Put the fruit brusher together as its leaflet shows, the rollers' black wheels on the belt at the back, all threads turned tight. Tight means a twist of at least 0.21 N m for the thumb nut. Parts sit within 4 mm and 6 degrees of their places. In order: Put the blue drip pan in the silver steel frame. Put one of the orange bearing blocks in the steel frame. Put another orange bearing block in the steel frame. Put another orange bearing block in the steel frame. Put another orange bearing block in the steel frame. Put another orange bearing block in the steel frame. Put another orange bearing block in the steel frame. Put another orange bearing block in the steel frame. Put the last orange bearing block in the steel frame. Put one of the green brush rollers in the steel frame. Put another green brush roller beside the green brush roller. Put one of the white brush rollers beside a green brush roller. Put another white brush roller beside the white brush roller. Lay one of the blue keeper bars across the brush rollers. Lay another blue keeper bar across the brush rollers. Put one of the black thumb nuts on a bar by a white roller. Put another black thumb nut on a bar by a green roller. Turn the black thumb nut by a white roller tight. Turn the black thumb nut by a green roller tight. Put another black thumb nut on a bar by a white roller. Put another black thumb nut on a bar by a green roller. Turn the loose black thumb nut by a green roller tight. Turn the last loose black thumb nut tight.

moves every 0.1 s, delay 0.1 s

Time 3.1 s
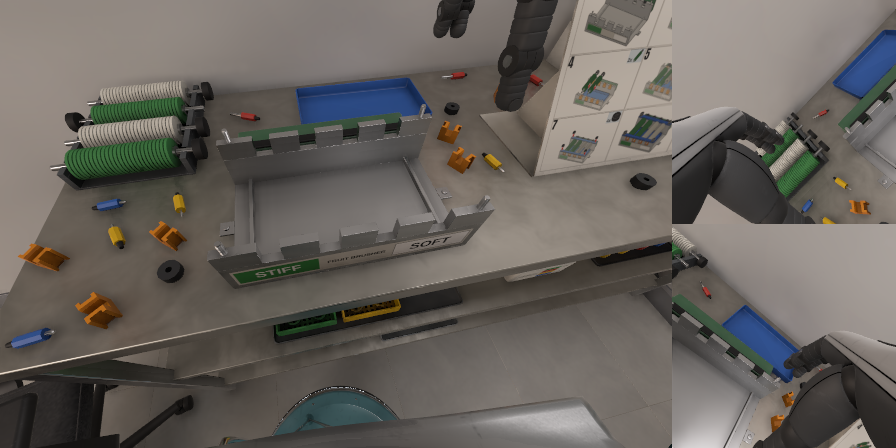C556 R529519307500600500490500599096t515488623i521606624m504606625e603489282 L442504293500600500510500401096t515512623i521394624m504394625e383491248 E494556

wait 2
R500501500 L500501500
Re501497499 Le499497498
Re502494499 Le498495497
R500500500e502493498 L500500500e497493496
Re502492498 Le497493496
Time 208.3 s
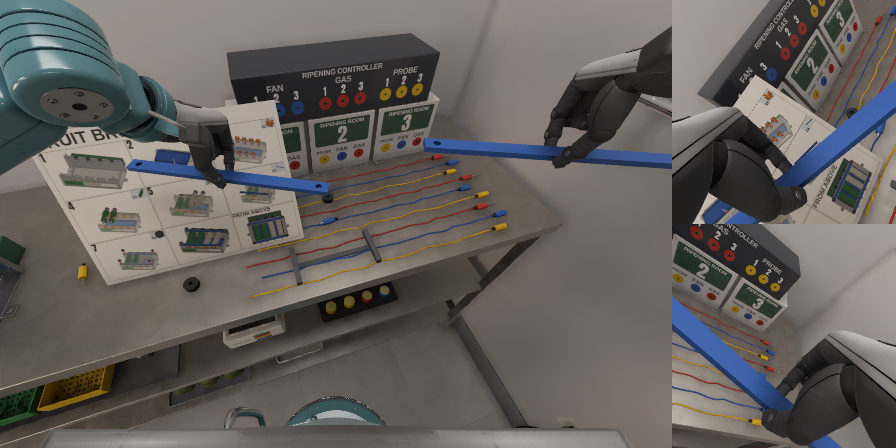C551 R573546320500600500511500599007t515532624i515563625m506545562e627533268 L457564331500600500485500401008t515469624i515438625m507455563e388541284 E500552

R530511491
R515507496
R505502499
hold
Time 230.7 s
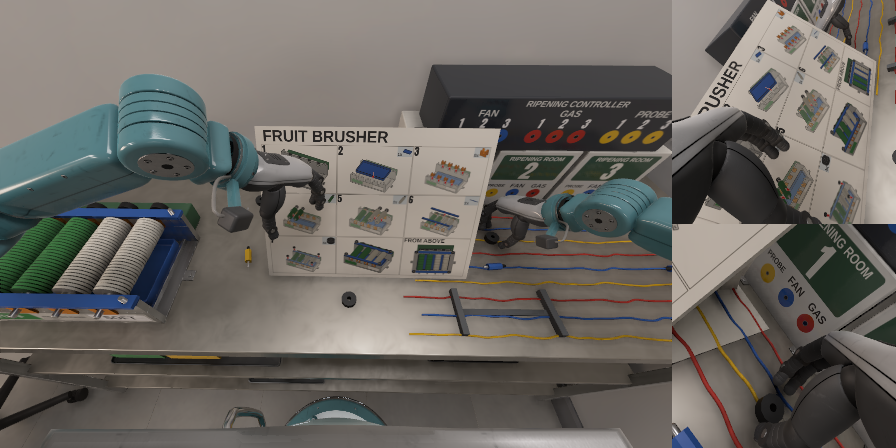C551 R593616338500600500470500595042t515518624i524575625m506575625e632548253 L482576319500600501430500428074t515496624i523408625m506407625e395549290 E500552

Ri500495500m500496500 L439516503500503500500t500489500i500512500m500512500
Rt500504500i500495500m500496500 L443526496500505500500t500496500i500511500m500510500
Rt500503500i500495500m500496500 L448533495500506500500t500498500i500505500m500505500
Rt500503500i500495500m500496500 L457539506500506501500t500502500i501500500m501500500
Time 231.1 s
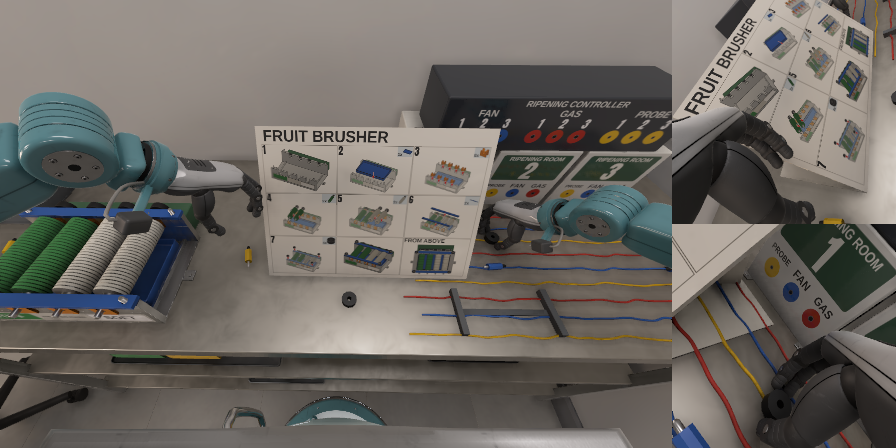C551 R593618338500600500470500595032t515523624i524570625m506571625e632549253 L456583321501600501427501432047t515484624i523421625m506422625e376547268 E500552

Rt500503500i500495500m500496500 L468541522499506501500t500496500i500502500m500502500
Rt500503500i500495500m500496500 L487534540499505500500t500498500i500502500m500501500e512513519
Rt500499500i499500500m500496500 L504526554500504500500t500496500i500503500m500502500
Ri500501500m500496500 L513520560501503501500t501489498i500506499m500506499
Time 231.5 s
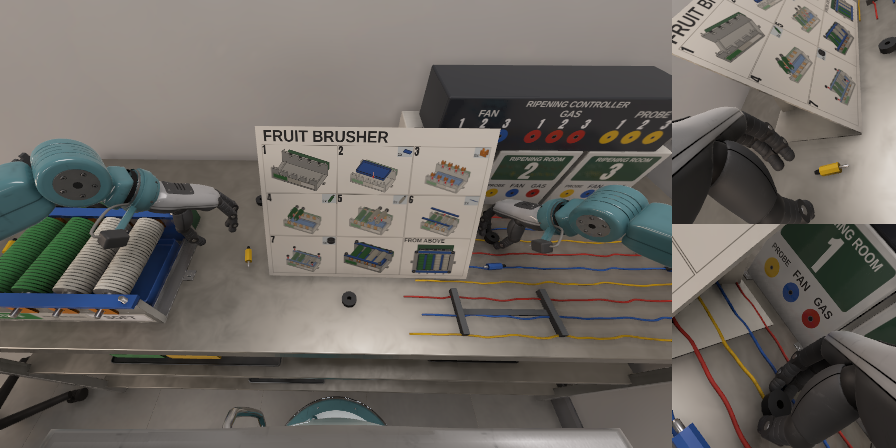C551 R593618338500600500470500595025t515525624i524564626m506566625e632549253 L442599330501600499421500438043t515482625i524424625m506424625e374550263 E500552

R500497500t500505499i500497499m500499499 L516519560501502501500t500499500i500499500m501500500
R500485500t501513497i500493498m500498498 L516518559501502501500t500503500i500498500m500499500
R500469499 L515516556
R499453496t500509498i499495499m500497499 L513512544501501500500
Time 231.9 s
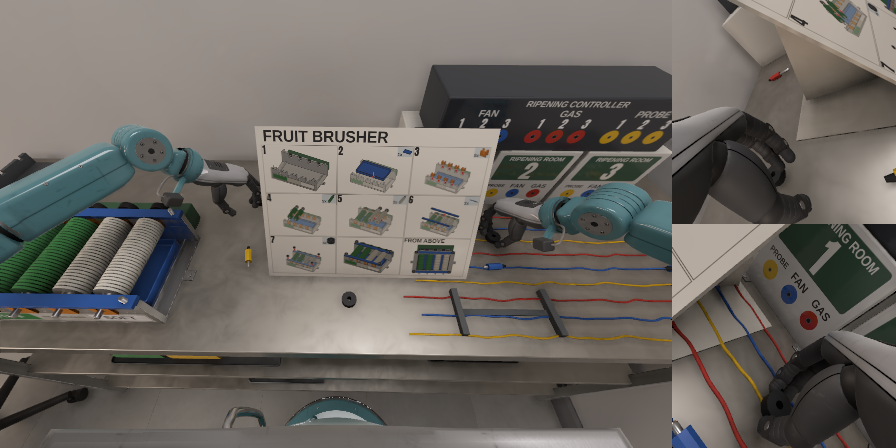C551 R593616338500600500470500596023t515526624i524563625m506565625e632548253 L448607355500600500419500441038t515479624i524426625m507426625e390558282 E500552

R498442493499498500500t501510498i498494499m500496499 L510508530501501500500
R496438486499496500500t501512498i498493498m500495499 L505503516
R494440480500495500500t501514497i499492498m500494498
R492443474500494500500t502515496i499491497m500493498
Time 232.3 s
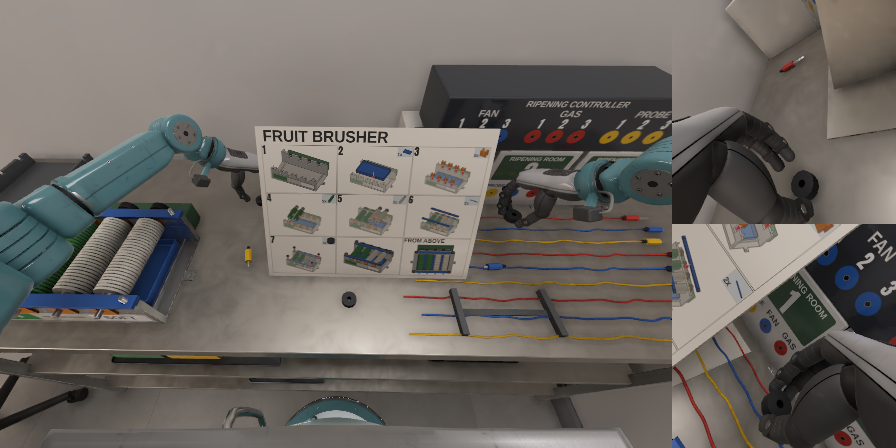C551 R592593335500600500468500595022t515527624i524564626m506565625e634540248 L452612369501600500418500442042t515482624i524425625m506425625e404559292 E500552

R490449468499492500500t502517495i499490497m500493497
R489466464499490500500i498490497
R489486465500491501500
R493507478500494501500
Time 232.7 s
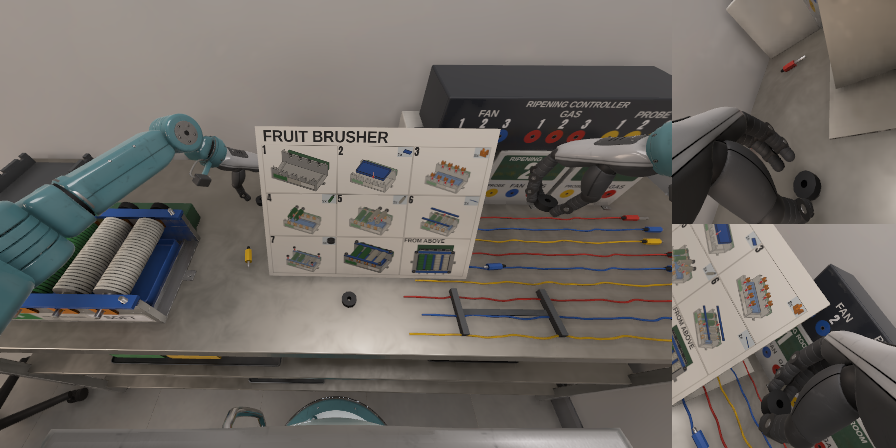C551 R588572322501600500457500590021t515527624i524563625m506564625e636533239 L452611369500600500418500442042t515482624i524425625m506425625e404559292 E500552

R497520491
R499516499
R500506500
hold
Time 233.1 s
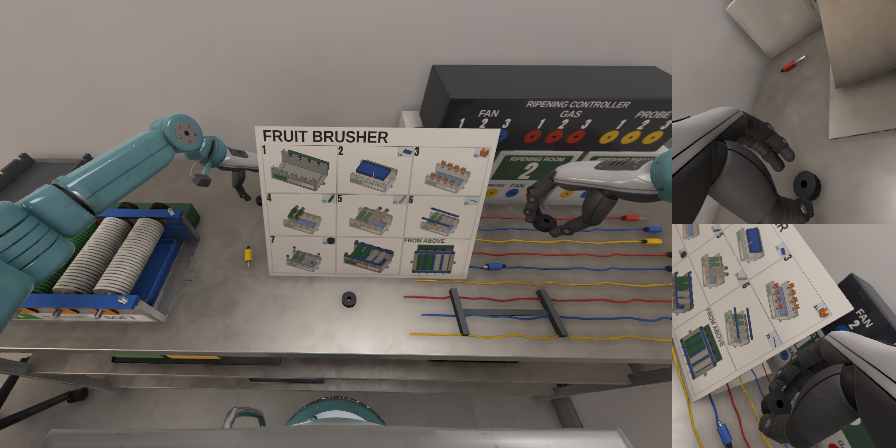C551 R586577316500600500452500588022t515527624i524563625m506564625e637530234 L452611369500600500418500442042t515482624i524425625m506425625e404559292 E500552

R500500500
L500502500
L501508500
L501514500
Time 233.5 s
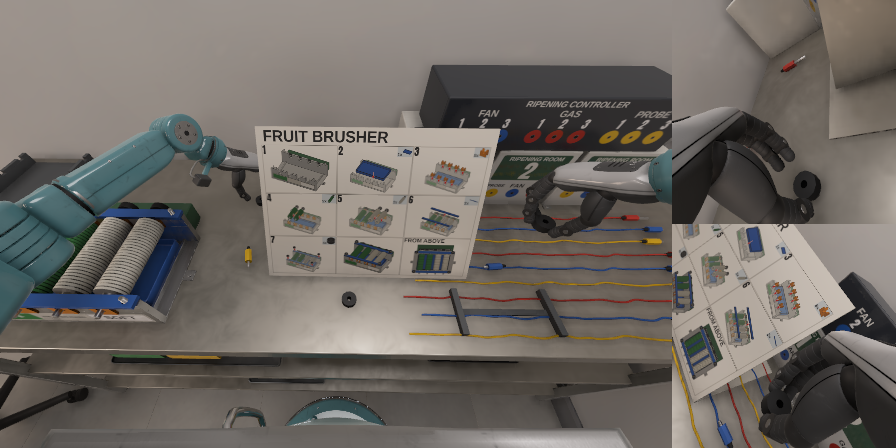C551 R586577316500600500452500588022t515527624i524563625m506564625e637531234 L452612369500600500418500442042t515482624i524425625m506425625e404560292 E500552

L501516500
L500514501
L500508500
hold
